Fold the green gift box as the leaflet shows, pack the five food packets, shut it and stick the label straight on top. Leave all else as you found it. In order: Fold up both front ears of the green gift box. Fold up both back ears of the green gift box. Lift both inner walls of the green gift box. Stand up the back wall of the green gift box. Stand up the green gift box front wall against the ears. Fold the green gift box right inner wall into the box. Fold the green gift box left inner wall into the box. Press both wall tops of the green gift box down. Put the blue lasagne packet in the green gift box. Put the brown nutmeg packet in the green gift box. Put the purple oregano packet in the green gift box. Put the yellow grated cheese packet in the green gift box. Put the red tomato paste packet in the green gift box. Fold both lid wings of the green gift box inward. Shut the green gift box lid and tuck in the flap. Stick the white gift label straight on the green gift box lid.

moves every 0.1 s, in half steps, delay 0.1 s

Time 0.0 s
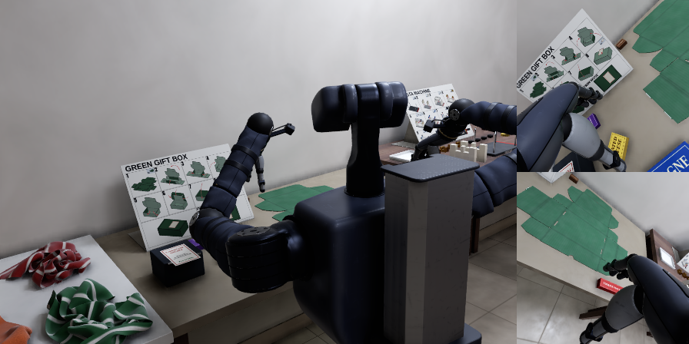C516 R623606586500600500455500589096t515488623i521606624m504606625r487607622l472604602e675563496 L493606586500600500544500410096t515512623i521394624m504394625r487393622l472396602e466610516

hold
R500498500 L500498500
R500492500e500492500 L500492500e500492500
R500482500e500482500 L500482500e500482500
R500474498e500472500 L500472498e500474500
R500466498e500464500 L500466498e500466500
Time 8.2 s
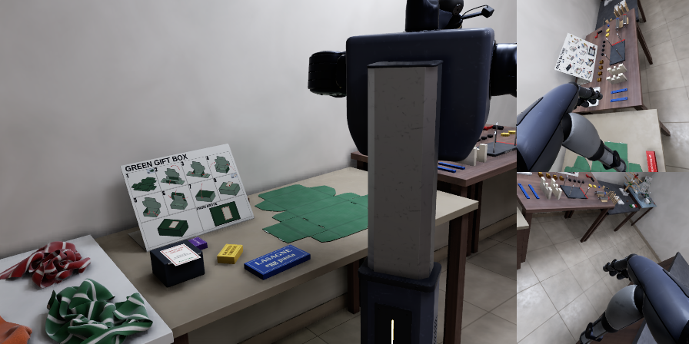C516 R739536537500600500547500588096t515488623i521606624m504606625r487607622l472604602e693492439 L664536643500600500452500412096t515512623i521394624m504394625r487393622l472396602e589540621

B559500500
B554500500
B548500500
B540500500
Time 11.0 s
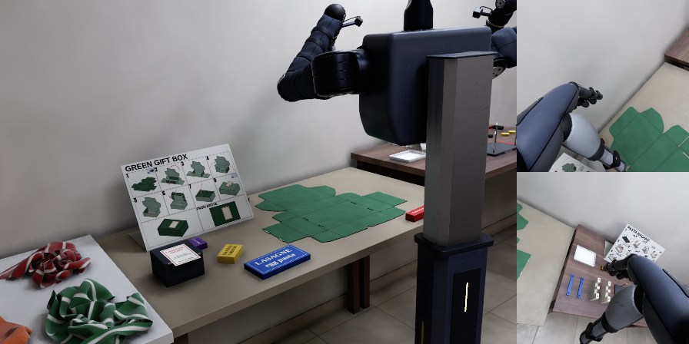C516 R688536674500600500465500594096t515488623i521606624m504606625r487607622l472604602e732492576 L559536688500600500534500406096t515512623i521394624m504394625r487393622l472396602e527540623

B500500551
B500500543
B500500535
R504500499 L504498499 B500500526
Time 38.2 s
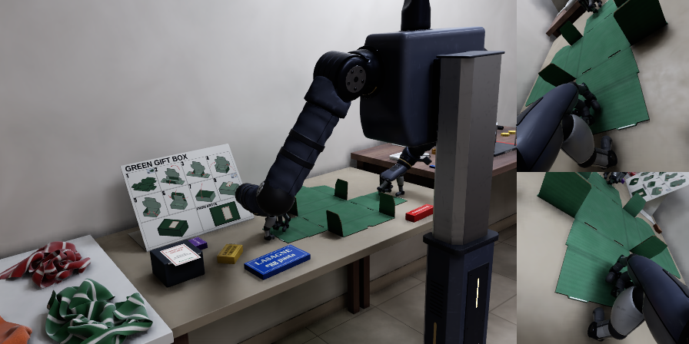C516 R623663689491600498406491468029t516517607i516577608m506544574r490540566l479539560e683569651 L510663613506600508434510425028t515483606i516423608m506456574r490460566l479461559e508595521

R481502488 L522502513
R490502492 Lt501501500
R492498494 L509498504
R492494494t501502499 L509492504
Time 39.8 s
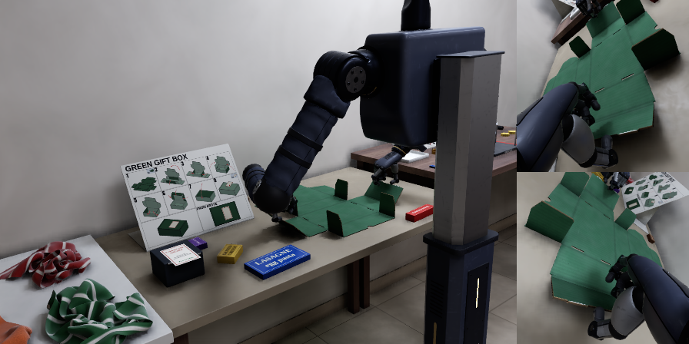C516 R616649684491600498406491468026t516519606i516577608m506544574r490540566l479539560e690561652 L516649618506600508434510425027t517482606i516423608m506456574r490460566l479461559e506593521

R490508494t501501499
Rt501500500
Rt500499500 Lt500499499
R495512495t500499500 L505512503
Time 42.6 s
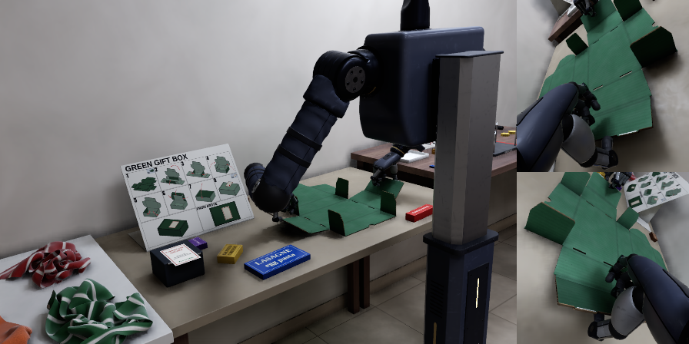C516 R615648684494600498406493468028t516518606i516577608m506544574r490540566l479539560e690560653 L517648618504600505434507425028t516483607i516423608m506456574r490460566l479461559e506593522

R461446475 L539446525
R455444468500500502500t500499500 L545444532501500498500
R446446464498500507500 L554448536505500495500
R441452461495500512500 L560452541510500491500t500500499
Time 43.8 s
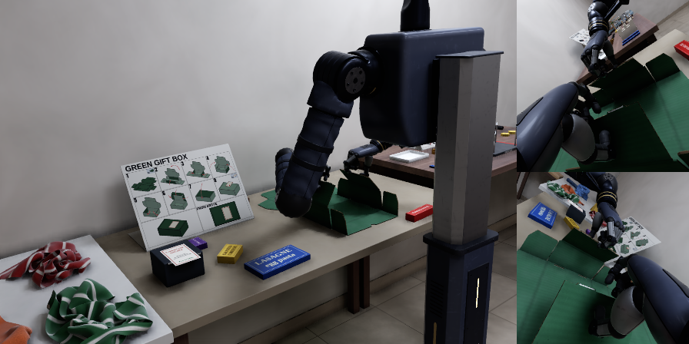C516 R582630661463592487413460470023t516520606i517573607m506544573r490540565l478539559e687564652 L551630640526592530440540431020t516478606i517428606m506457573r490460564l479461558e520602533

R552488537506502484500 L444488466486500512500
R545498532506500482500t499496500 L451498469486500512500t499502500m500500501r500500501l500500501
R543502533506500482500i499501500e510470508 L454502472486500512500
R545498534506500482500t499496501i499503501e510468508 L452498471484500512500t499502501i499497501
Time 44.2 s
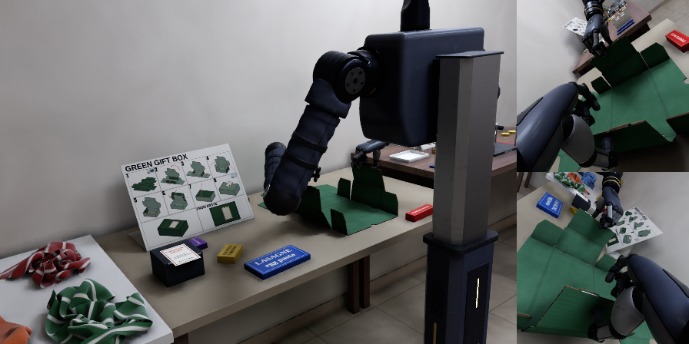C516 R593628669474596491409472469030t516515607i517577608m506544574r490540566l478539559e692558652 L539628632518596521437528428029t516484607i516424607m506457574r490460566l479461560e513598529

R552486537505500480500t499496502e514464507 L446484466484500512500
R552468537506500482500t500499501 L447468468486500512500t500501501
R533448525503500489500t500502500 L466450478492500508500e471480501
R515446509 L485446489
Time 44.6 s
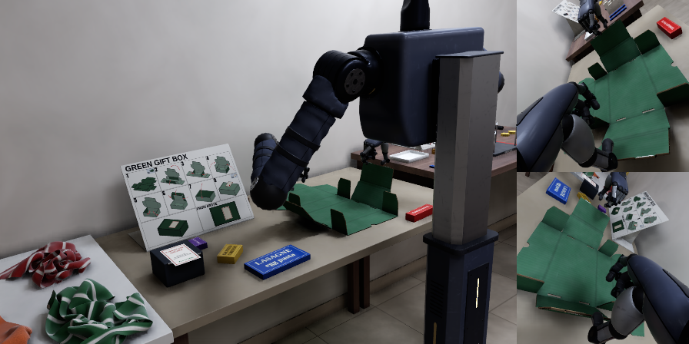C516 R605621677487599495406486468033t515513608i516579609m506544574r490540566l478539559e696549653 L527621625509599511435514425032t515486608i516421608m506457574r490460566l479461560e503592527

R505468503 L495468497498500500500
hold
L500500500
L500500500
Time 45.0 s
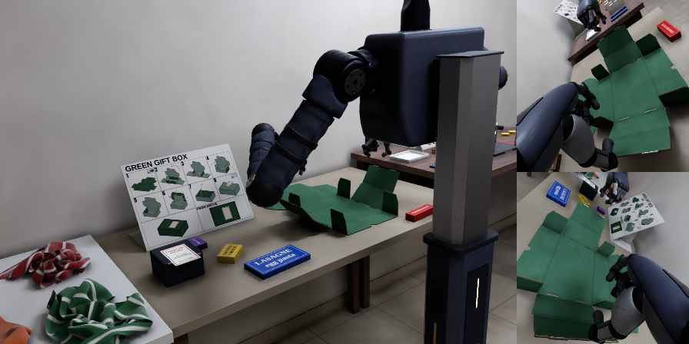C516 R606617678487599495406486468032t515514608i516579609m506544574r490540566l478539559e697547653 L526617625509599510435514425032t516486608i516421608m506457574r490460566l479461560e502591527

Li500500501
Lt501502505i500496507m500500506
Lt502510513i502486515m499495525
Lt499519515i504479514m499471544
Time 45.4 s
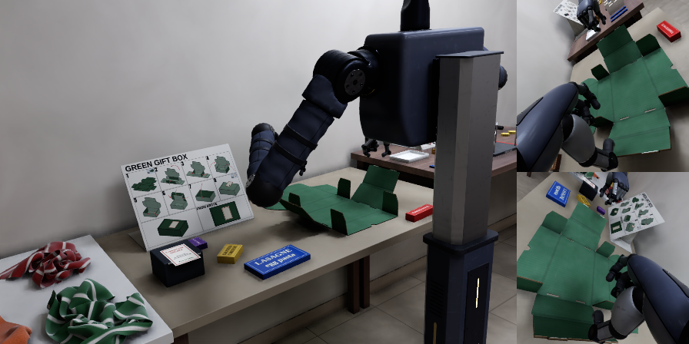C516 R605617678487599495406486468032t515514608i516579609m506544574r490540566l478539559e697547653 L526617625509599510435514425035t516487612i515417614m506457579r490460566l479461560e502591527

Lt497521508i507484507m499448540
Lt501514501i506494501m500450521
Lt500508499i504496499m502466505
Lm502484500
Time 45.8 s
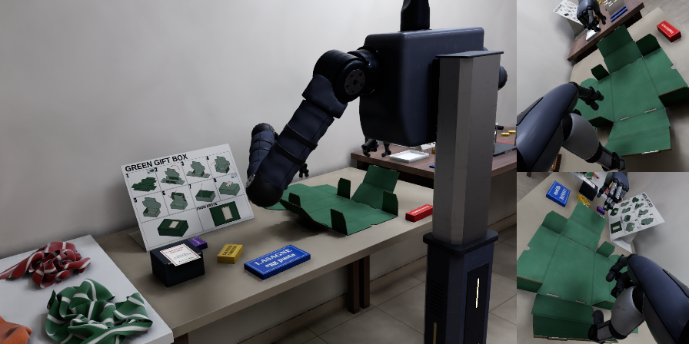C516 R605617678487599495406486468032t515514608i516579609m506544574r490540566l478539559e697547653 L526617625509599510435514425096t516511623i523397625m505400625r490460566l479461560e502591527

hold
hold
Ri500500501
Rt501498505i500504507m500500507r500499502
Rt502490513i501513514m499508528r500499519l501498509
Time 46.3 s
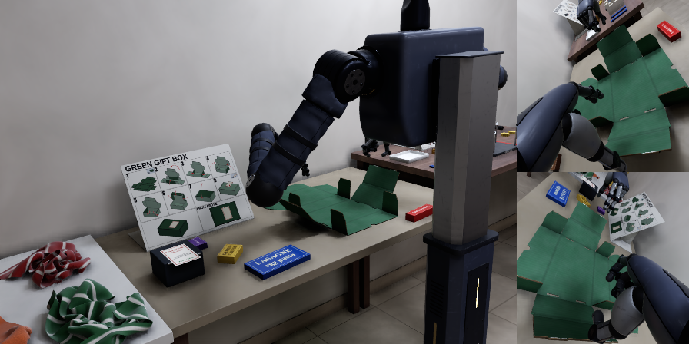C516 R605617678487599495406486468033t515514608i516580610m506544574r490540566l478539559e697547653 L526617625509599510435514425096t515513623i524394624m507394625r490460566l479461560e502591527

Rt499481514i503521513m498534545r498514543l500504531
Rt498478508i504516507m498555540r497551551l496531546
R500498500t500485502i502510501m499547520r497564532l491561532
Rt501493500i503504500m500526503r500542510l492554510
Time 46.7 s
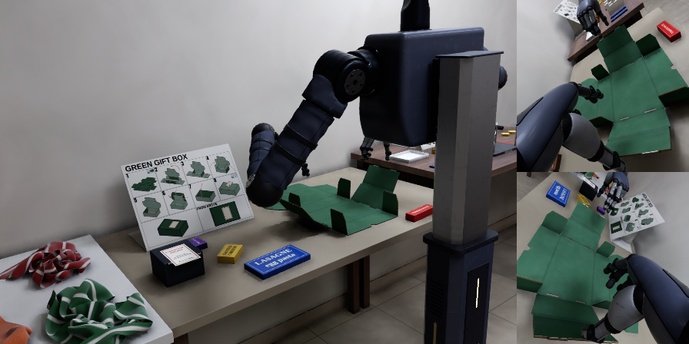C516 R605617678487599495406486468088t515492623i519602625m504587625r487572621l475556604e697547653 L526617625509599510435514425096t515513623i524394624m507394625r490460566l479461560e502591527

Rt500497500m500513500r501518498l499529495
Rm500507500r500509499l501510496
Rr500507499l502505498
R497500497501498498500t500508501i500493501m500491499r500496500l501496502 L513500493501504504500t500493501i500511501m500508500
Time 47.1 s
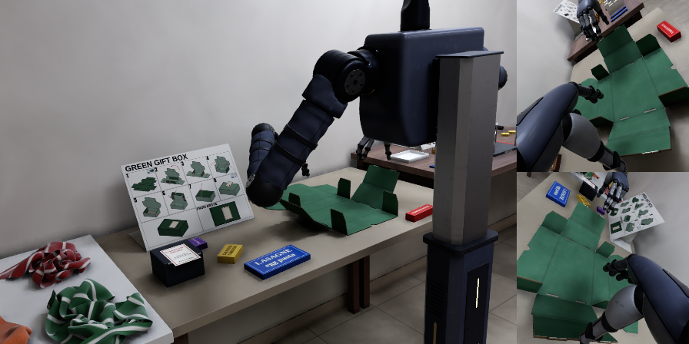C516 R605617678487599495406486468096t515488623i521605624m504606626r487606622l472602604e697547653 L526617625509599510435514425096t515513623i524394624m507394625r490460566l479461560e502591527

R486496487505492495500t500507502m500497500r500492500l500496502 L536502481502508510500t500488501i500516501m500512500
R476494479506484490500t500516504i500492502m500495500r500492500l500497502 L560504467506512515500t500485501i500513500m500512500
R473492474505482488500t500506500i500501499m500495500r500497500 L578506456507516519500t500487500i500512500m500512500
R471490474505482488500t500501499i500500498m500496500r500497500l500498501 L585506452507516521500t500487500i500513500m500512500
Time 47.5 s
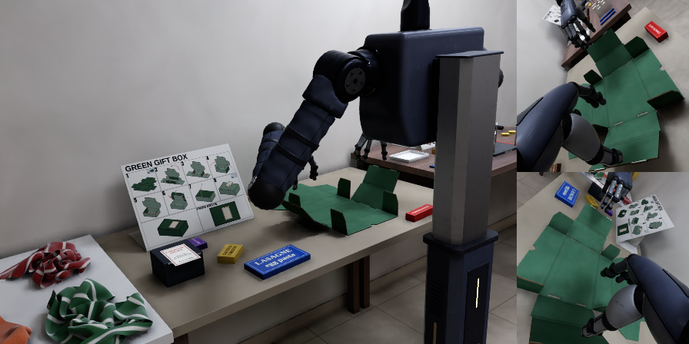C516 R602616675493600498408492461082t515500626i521593628m504600626r488598622l472598606e695547655 L536618620501599513429510430075t515498624i524411625m507407625r490460566l479461560e503592524

R473492476505482488500m500496500 L580506456507516521500t500487500i500513500m500512500e530516478
R478494479505484488500t500501500i500503499r500498500 L569506462504514517500t500488500i500512500m500512500
R481494482504488491500t500519500i500498501m500493499 L554504470503510514500t500490500i500505500m500512500
R486496487502492493500t500502500i500500499m500499500 L536502479504508509500t500491500i500505500m500510500
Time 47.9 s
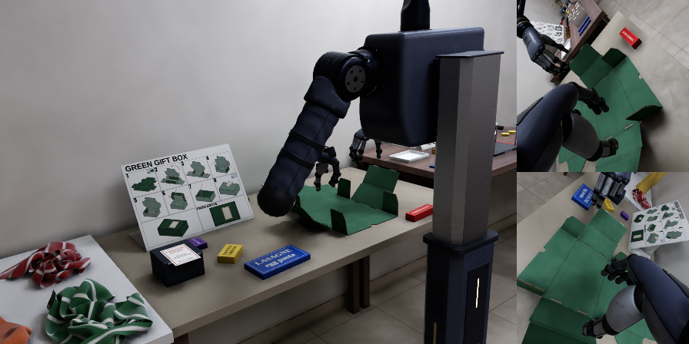C516 R597615670501600501414502449080t515500625i521596626m504594625r488595622l472596607e688548659 L552619611488598518421502439043t515483624i524427625m507423625r490460566l479461560e509595520

R492498494501496498500t500508500i500493500m500498500 L516500490t500498500m500505500
Rt500490499i500501499m500503500 Lt500497500m500503500
Lt500497499i500502499m500502499l500500499
Lt500499500i500501500m500501500l501500500
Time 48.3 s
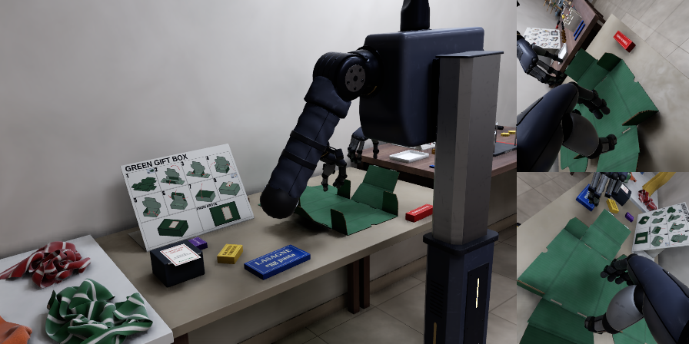C516 R596614669503600502415504447073t515504625i521592626m504593625r488595622l472596607e686548660 L555619609486597520419500441032t515477624i524430625m507430625r490460566l479461560e511596518

R490506492 L504506499500500502500t500497500i500502500m500502500
R465518474501500498500 L510516498504500507500t500500501i500499501m500500501
R442530457501500496500 L514524497507500511500m500499500
R427538446503500495500e436526518 L516530496511500512500t500501500i500499500
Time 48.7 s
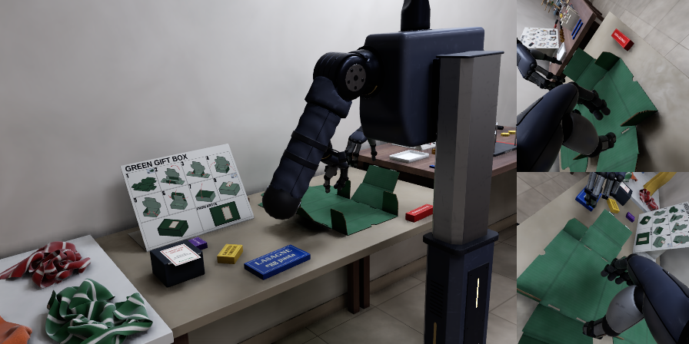C516 R591617665504600503415505447080t515500624i521594626m504594625r488595622l472596607e683550661 L556622609483596521419498441029t515475625i524431625m507432625r490460566l479461560e512596518

R427548446503500497500e432530515 L519536495512500514500
R439558453503500497500 L521538495512500516500
R458574465 L522540497512500516500
R477590481 L518542500512500514500
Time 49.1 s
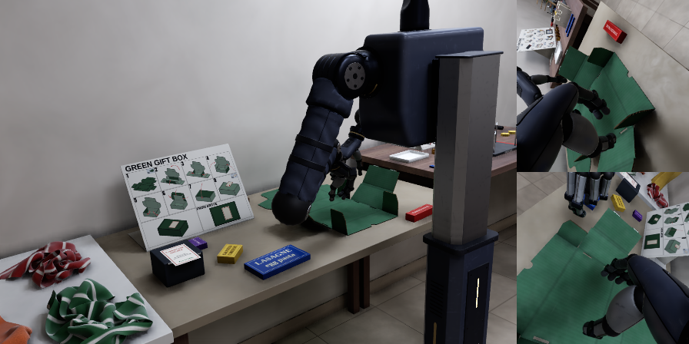C516 R576629654507600504416509447080t515500624i521594626m504594625r488595622l472596607e669557664 L560629608473592529420495441030t515476624i524431625m507430625r490460566l479461560e518598513

R490600492 L513544503509500512500
R498602499 L509544504508502508500
R500592500 L504542507505502505500
R500572500e480528484 L496538509503500503500
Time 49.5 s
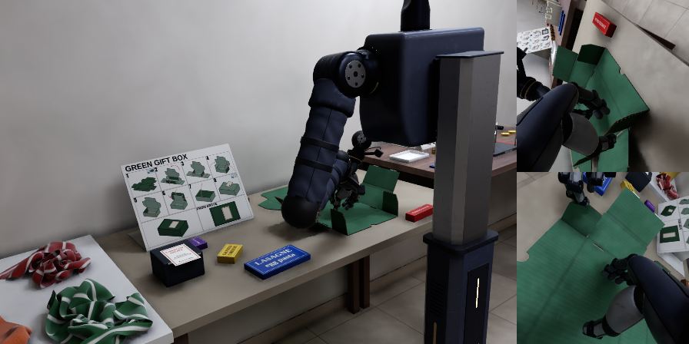C516 R574651653508600504416509447080t515500624i521594626m504594625r488595622l472596607e662568660 L562639609466587536420493441030t515476624i524431625m507430625r490460566l479461560e523599509

R500548500502500500500 L492534510
R502528501 L492528508
R506524501 L494520508
R504524501i499502500
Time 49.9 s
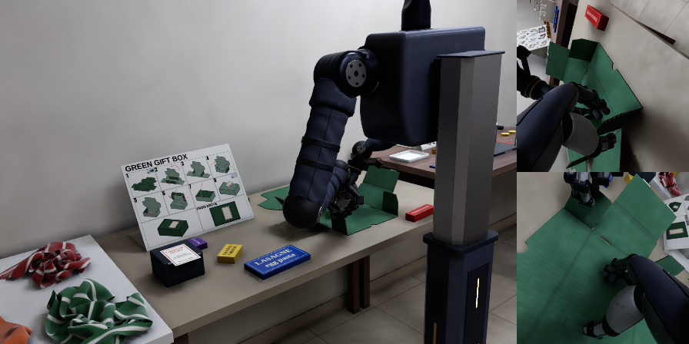C516 R574658653505600504415507447079t515500624i521593626m504593625r488595622l472596607e659572658 L561646611465586536420492441030t515476624i524431625m507430625r490460566l479461560e524599509

Ri500503500
Rm499502501 Lt500496500i500503500m500503500
Ri499504499 Lt500495500i500505500m500505500
Rm499503501 Lt500495500m500505500
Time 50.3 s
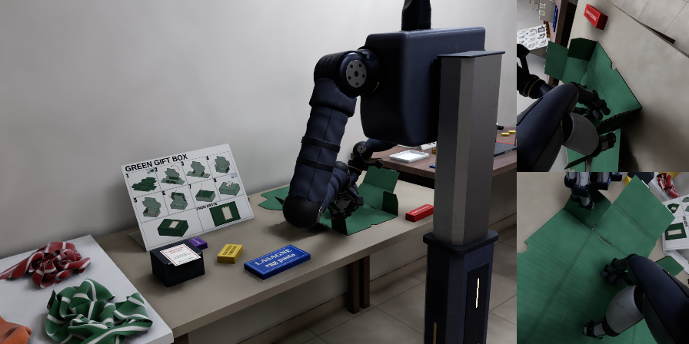C516 R573658653504600503415505447078t515499624i521592626m504593625r488595622l472596607e659573657 L561646611465586536420492441026t515474624i524432625m507432625r490460566l479461560e524599510

Ri499505499 Lt500496500i500505500m500505500
L499502502t500496500i500505500m500505500
Ri499506499 Lt500496500i500505500m500505500
Rm499504502 Lt500496500i500505500m500505500
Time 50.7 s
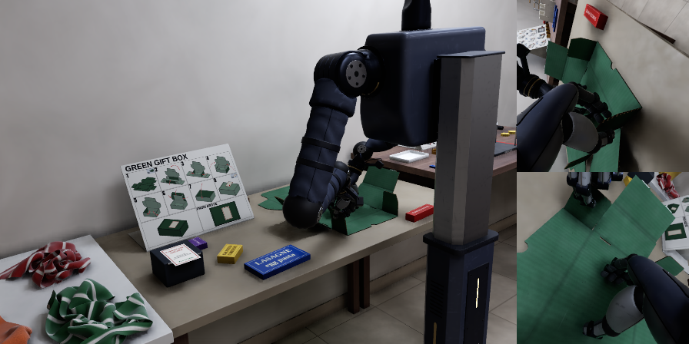C516 R573658652504600503415505447078t515499624i521592625m504593625r488595622l472596607e659573657 L561646611465586536420492441014t515468624i524439625m507439625r490460566l479461560e524600510

R504522501i499506500 Lt500496500i500505500m500505500
Ri499505500 Lt500496500i500505500m500505500
Rm499506502 Lt500495500i500505500m500505500
Ri500499500m498507502 Lt499495500i500505500m500505500
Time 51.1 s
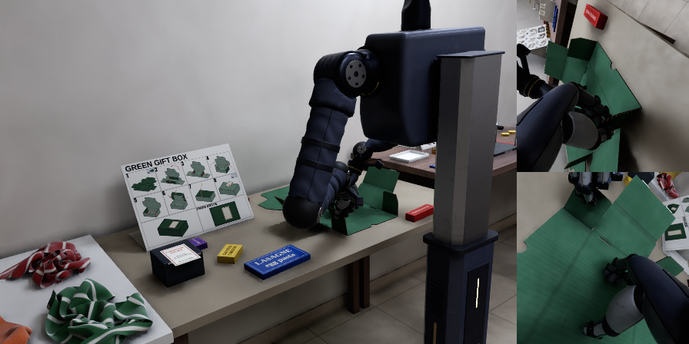C516 R573658652504600504415505447081t515499624i520598625m505592624r488595622l472596607e659573657 L561646611465586536420492440003t516463624i524445626m507445625r490460566l479461560e524600510

Lt500499500i500502500m500501500
Ri500498500m498507502 Lt501490496i499505497m499504497r500500499l500500499
Ri501497501m498508503 Lt502479491i497509496m499508495r500500497l500500497
Ri501496501 L497500505t503472487i496513494m499512493
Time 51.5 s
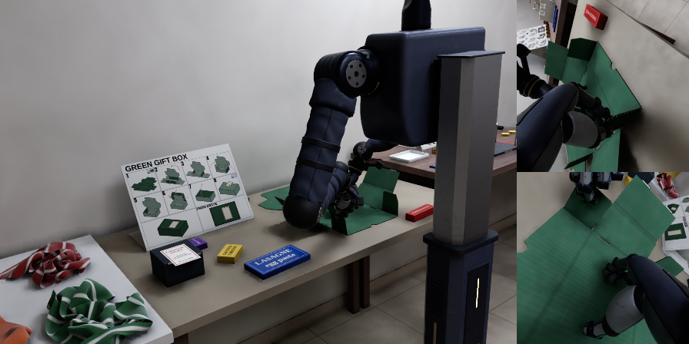C516 R573658652504600504415505447081t515499624i520598625m504592624r488595622l472596607e659573657 L561646611465586536420492440000t516461624i524447625m506448625r490460565l479461558e524600510

Rm498509503 L494496510493500496500r500500497l501500497
Ri500496500m498510502 L489492515487500491500i497514494r500500497
Ri500497500m498510502 L485490522480500486500i498514494m497512494l500500498
Rm498510502 L481488525473500482500r500500497l500500498
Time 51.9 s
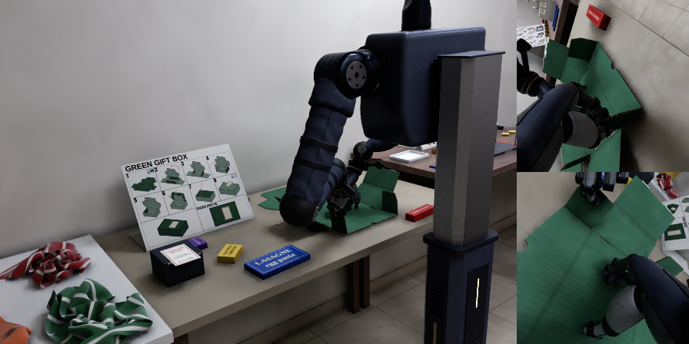C516 R573658652504600504415505447079t515499624i521594625m504592625r488595622l472596607e660573657 L560645613469590531420492441000t516460624i521448625m509448625r491460561l480461556e522600513

Rm498511502 L478490528468500479500e477502563
L477492530468500479500m496512493r499500497l500499498
Rm498511502 L476494535468498479500
L472496538470498480500
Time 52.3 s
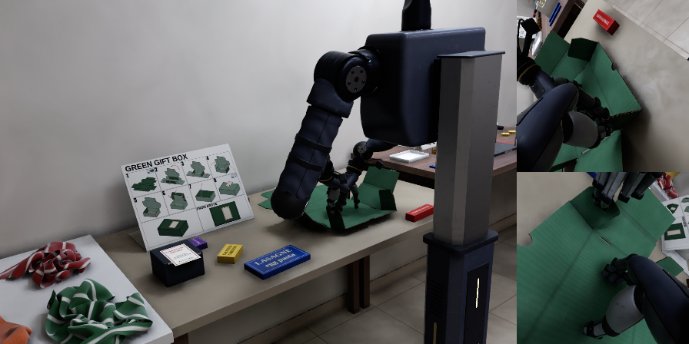C516 R573658653504600504415505447079t515499624i521593625m503594625r488595622l472596607e660573657 L557644617483598509418491443000t516460624i523448625m504448625r490460558l479460553e517600526

Ri500501500 L473500540472500480500i498512494r500499499l500499499
L469504543473500482500
L469510543475498483500
Rm500510502 L469516543480498486500t501473488i497512495r500498499l500499499
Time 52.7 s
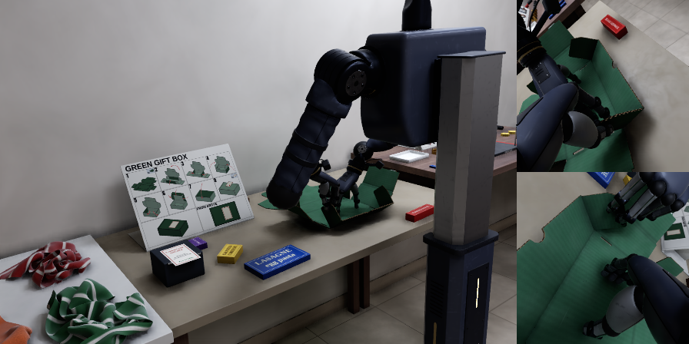C516 R573658653503600504415505447080t515499624i521594625m503594625r488595622l472596607e660573657 L553643623498599488417491445000t516461624i523448625m501448624r490460557l478459552e514598541

L472522538488498493500
L475528533
Rm500510501 L478532528
L481534523t500478490i498510496m504512493r500499499
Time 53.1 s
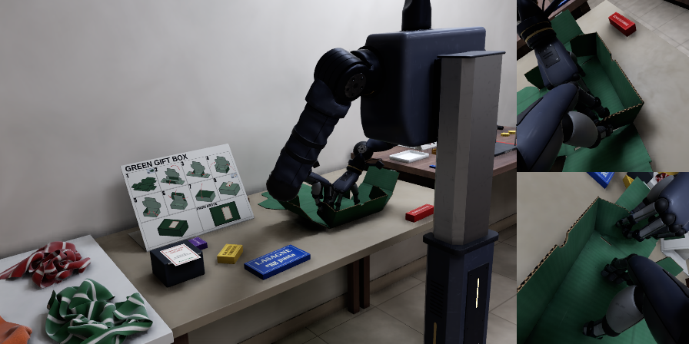C516 R573658653503600504415505447080t515499624i521594625m504595626r488595622l472596607e660573657 L549646630503598481417492445000t516461624i523448625m501448625r490458556l478458551e514597551

L487526514t500491497i499504499m502505498r500499500
Lt500501500i500499500m497500500r500501500
Lt500502500i500498500m495498500r500501500
Lt500503500i500497500m498497500
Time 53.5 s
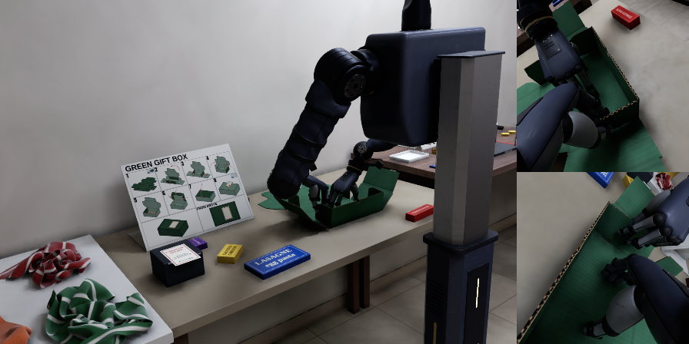C516 R573658653503600504415505447080t515499624i521594625m504595625r488595622l472596607e660573657 L547649632503598481417492445000t516463624i523447625m502448625r490458556l478458551e515596553

Rm500509501 Lt500503500i500496500m498496500
Lt499508500i500490500m500490500r500500503l500501501
Li500491500m503491500r500501503l501502505
Li500493500m505493500r500501507l500501504
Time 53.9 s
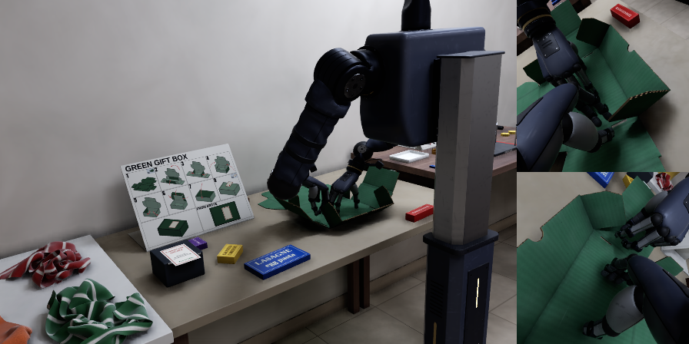C516 R573658653503600504415505447080t515499624i521594625m504595625r488595622l472596607e660573657 L547650632502598481417491445014t515469624i523439625m501440625r490458558l478459552e515596553

Lr500500504l501502504
Rm499508502 L497500505t500502500i500497500m502497500r500500503l501502503
L485484522t500503500r500500502l501501504
L471466542t500502500m501498500l500500502
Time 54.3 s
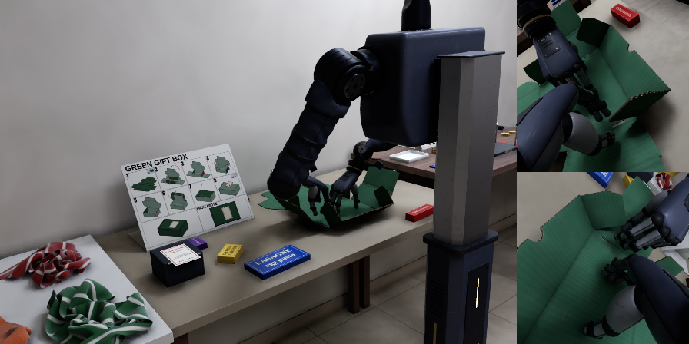C516 R573658653503600504415505448080t515499624i521594625m504595625r488595622l472596607e660573657 L546650632502598481417491445023t515472624i523434625m505434625r490459563l479462557e515596553

L458466564497500497500r500500502
L449476576497500495500l500500501
L442490582502500491500
L440506581505498486500
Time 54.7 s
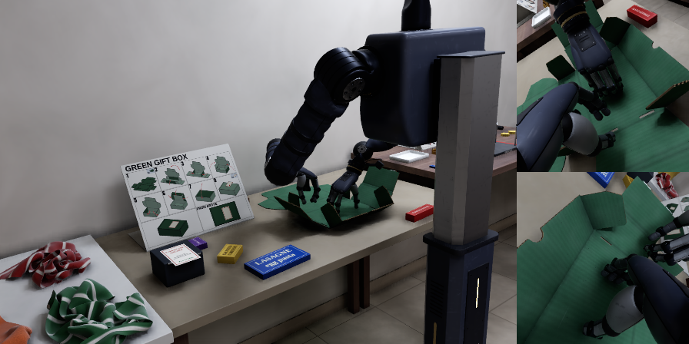C516 R573658653503600504415505447080t515499624i521594625m504595625r488595622l472596607e660573657 L537643646505598480417493445025t515473624i523433625m506433625r490459565l479461559e513591566

Rm500508502 L443514570508496482500
L454516555512494481500r500501501
L472514529510496489500
L488508511
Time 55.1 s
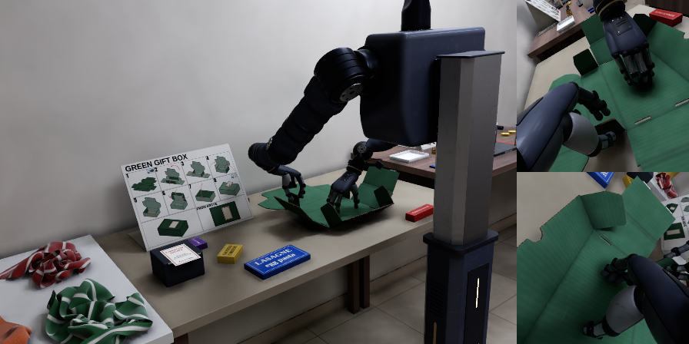C516 R573658653503600504415505447080t515499624i521594625m504595625r488595622l472596607e660573657 L527645660519597487418508443026t515474624i523433625m506433625r491460566l479461560e515580582

hold
Lt500497500i500503500m500503500
Lt500495500i500504500m500504500
Li500504500m500504500
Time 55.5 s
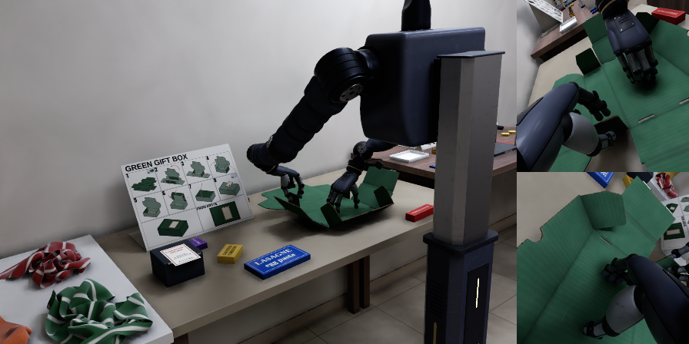C516 R573658653503600504415505448080t515499624i521594625m504595625r488595622l472596607e660573657 L527645661518598488418508443022t515472624i523435625m506434625r491460566l479461560e516579584

Lt500496500i500504500m500504500
Rm499508502 Lt500496500i500504500m500504500
Lt500496500i500504500m500504500
Lt500496500i500505500m500504500
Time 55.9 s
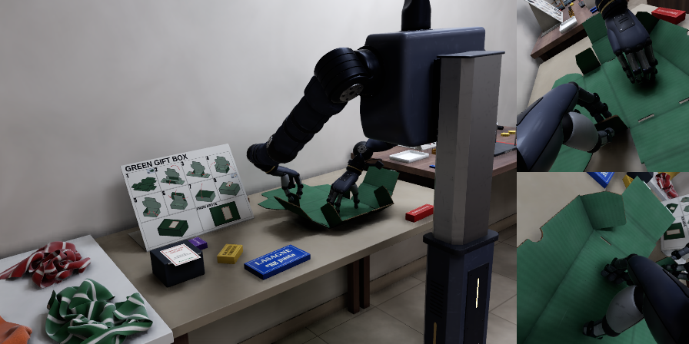C516 R573658653503600504415505447080t515499624i521594625m504595625r488595622l472596607e660573657 L527645661518598488418508443012t515467624i523440625m506440625r491460566l479461560e516579584

Lt500496500i500505500m500504500
Lt500496500i500505500m500504500
Lt500496500i500505500m500505500
Lt500496500i500505500m500505500
